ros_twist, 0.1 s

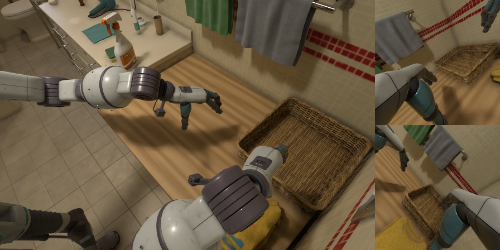R 673 -369 216, 26 -15 -95, 92 35 20, 119, tips 22 -14 152, 30 128 154, 5 130 155. L 704 -50 140, 18 -15 -97, -96 21 -20, 119, tips 22 14 152, 30 -128 154, 5 -130 155. Base. Camera 404 -467 771, 30 53 -79, 82 -57 -7

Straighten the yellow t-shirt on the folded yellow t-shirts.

finished: true
